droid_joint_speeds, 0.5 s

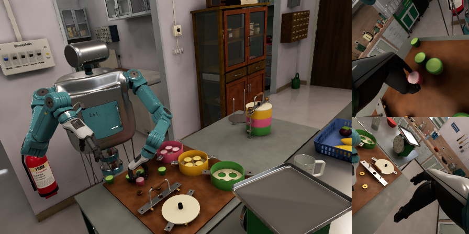R joints 66 19 -29 100 40 -104 20, 561 -141 301, 0 0 -100, 94 35 0, 96, tips 15 -12 123, 21 106 124, 4 106 125. L joints 53 13 -49 69 75 -81 -69, 484 39 44, 0 0 -100, 26 97 0, 26, tips 15 -18 124, 15 -74 126, 7 -44 74. Torso joints 326. Base. Camera 1383 -194 714, -82 43 -38, 50 86 -11

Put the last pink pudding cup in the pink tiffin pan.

[0.00, 0.00, 0.00, 0.00, 0.00, 0.00, 0.00, 0.00, 0.000, 0.000, 0.000, 0.000, 0.000, 0.000, 0.000, 0.000, 0.000, 0.01, 0.01, 0.01, 0.04, 0.00, -0.02, 0.03, 0.92, 0.002, -0.017, -0.003, 0.001, 0.018, -0.003, 0.000, 0.000, -0.006, 0.000, 0.000, 0.000, 0.000]
